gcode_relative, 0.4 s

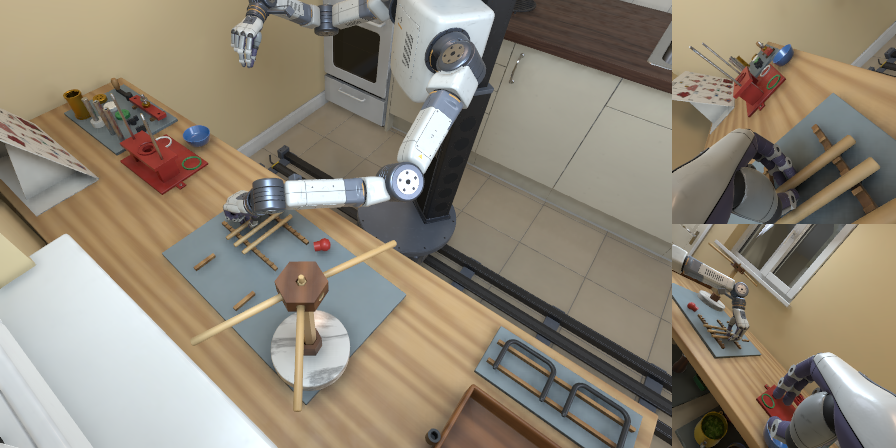R 585 -152 209, 28 41 -87, 41 76 50, 20, tips 15 29 124, 24 64 126, 6 64 125, -10 40 66, -21 39 60. L 678 345 35, 13 -1 -99, -53 84 -8, 10, tips 15 -33 124, 24 -58 126, 6 -59 125, -10 -40 66, -22 -40 59. Base. Camera 613 1040 850, -16 -60 -78, -97 25 0

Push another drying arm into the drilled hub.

T1 G91 G1 X0.0 Y0.0 Z0.0 A0.0 B0.0 C0.0 S20.2
T2 G91 G1 X0.0 Y0.0 Z0.0 A0.0 B0.0 C0.0 S0.0
T2 M100 (thumb) 0.9 -7.1 -2.6
T2 M100 (index) -0.7 1.8 -0.9
T2 M100 (middle) 0.0 0.6 -1.1
T2 M100 (ring) 0.0 0.1 -2.7
T2 M100 (little) 0.9 0.0 -3.3
